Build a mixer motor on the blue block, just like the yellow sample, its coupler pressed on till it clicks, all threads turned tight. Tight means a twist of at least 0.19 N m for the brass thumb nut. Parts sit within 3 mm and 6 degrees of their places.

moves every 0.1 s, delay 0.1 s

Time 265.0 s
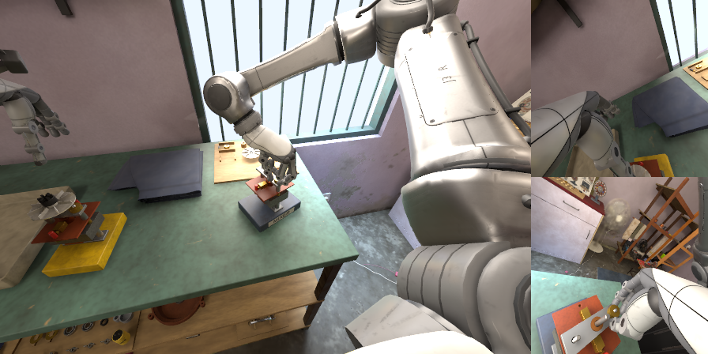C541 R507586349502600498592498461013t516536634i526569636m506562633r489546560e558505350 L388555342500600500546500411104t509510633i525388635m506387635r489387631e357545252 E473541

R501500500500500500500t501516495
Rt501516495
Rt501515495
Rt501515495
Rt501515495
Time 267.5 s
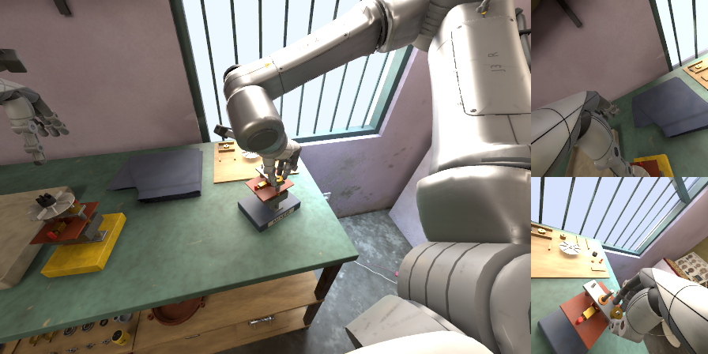C541 R508586350501600501540498592023t515531634i526574636m507567634r489546560e572499342 L388555341500600500546500411104t509510633i525388635m506387635r489387631e357545251 E473541

R502498499501465501500i500499500
R501499498500484501500t500502500i500495499
R498499498500496501500
Ri501492499
Rt500503500i501491499
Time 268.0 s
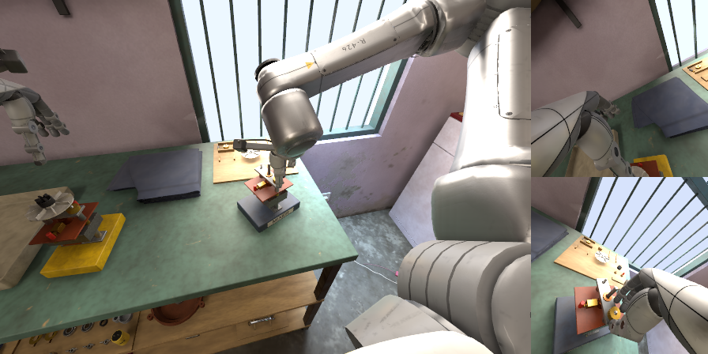C541 R508586350500600502509497600025t515531634i525578637m507566634r489546560e583500339 L388555342500600500546500411104t509510633i525388635m506387635r489387631e356545251 E473541

Rt500500501i501493498m500501501r500497512
Rt500499500i501495498m500498501
R497500498499501500500m500497501
Ri500496499m500496500r500500502
R498499498500502501500i500497499m500496500
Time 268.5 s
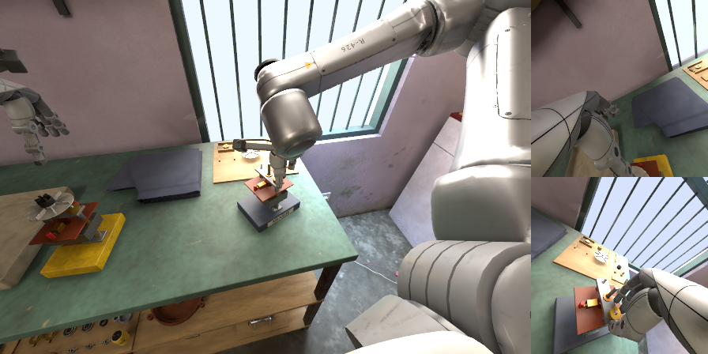C541 R508586350501600502510498599025t515529634i525578636m507564635r489543572e582500339 L388555342500600500546500411104t509510633i525388635m506387635r489387631e356545251 E473541

R498499498500503501500i501498499m500495500
R498499498500506501500t500505499i500496499m500498499
R498499498500513500500t502517495i500490498m499493496r500500498
R498499497500520500500t503529490i499484497m499487493r500500497e474494508
R497499498500523500500t504535485i498482495m499484491r500500497
